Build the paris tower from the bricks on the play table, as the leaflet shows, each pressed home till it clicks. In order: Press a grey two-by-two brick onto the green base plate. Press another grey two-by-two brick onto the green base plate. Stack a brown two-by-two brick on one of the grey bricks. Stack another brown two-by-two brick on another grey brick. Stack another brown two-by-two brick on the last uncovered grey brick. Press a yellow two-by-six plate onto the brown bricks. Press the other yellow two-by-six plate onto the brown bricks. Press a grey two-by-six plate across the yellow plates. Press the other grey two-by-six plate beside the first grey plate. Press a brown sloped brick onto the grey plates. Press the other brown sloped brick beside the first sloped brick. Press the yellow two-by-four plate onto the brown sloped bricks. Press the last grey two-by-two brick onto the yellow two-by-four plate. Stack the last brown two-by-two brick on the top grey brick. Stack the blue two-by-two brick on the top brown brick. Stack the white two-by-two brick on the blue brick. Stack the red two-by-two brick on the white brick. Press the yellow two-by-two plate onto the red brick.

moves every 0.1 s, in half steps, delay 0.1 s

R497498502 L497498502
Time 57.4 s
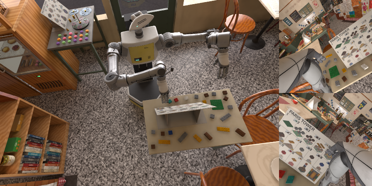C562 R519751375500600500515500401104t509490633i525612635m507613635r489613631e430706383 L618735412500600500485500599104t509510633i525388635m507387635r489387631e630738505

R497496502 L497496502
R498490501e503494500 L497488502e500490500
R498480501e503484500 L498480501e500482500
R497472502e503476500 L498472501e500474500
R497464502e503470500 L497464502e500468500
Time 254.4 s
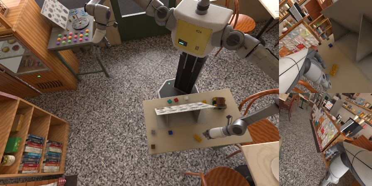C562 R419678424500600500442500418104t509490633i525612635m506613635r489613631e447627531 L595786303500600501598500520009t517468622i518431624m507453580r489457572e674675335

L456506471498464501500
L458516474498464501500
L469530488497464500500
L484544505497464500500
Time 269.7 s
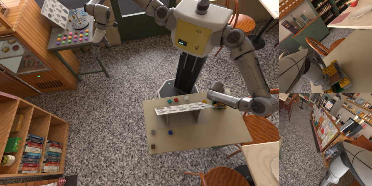C562 R419678424500600500442500418104t509490633i525612635m506613635r489613631e447627531 L640794376500600500400500506012t517469622i518430623m507453576r489456567e642690323

L501492502i500499500r500501503
L501496502
hold
Lm499500501
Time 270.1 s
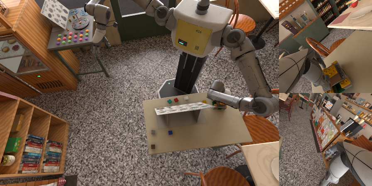C562 R419678424500600500442500418104t509490633i525612635m506613635r489613631e447627531 L640792376500600500400500506013t516470622i518428623m507453580r489457571e642689323

hold
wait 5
L503488500
L503474500e498480494
L501468502
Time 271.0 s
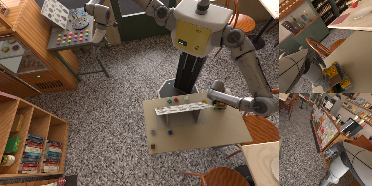C562 R419678424500600500442500418104t509490633i525612635m506613635r489613631e447627531 L640790376500600500400500506013t516470622i518428623m506453580r489457571e642687322

L501470502
L501480502
hold
L503500500
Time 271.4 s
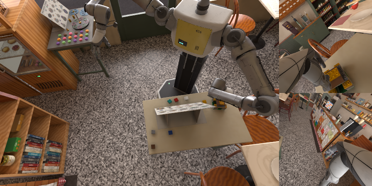C562 R419678424500600500442500418104t509490633i525612635m506613635r489613631e447627531 L640785376500600500400500506013t516470622i518428623m506453580r489457571e643684322

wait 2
Lt499503503i500497503m500500504
Lt497514510i500483511m499495524
Lt494528513i502469513m499470547
Lt494533508i504466507m499443548
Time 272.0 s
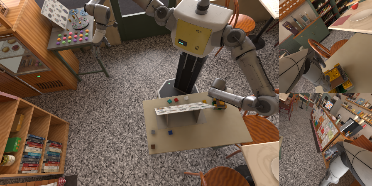C562 R419678424500600500442500418104t509490633i525612635m506613635r489613631e447627531 L640785376500600500400500506027t514478629i518417632m506453595r489457571e643684322

Lt496527501i506479500m501446530
Li506490498m501461509
Lm501482500
Lm501492500
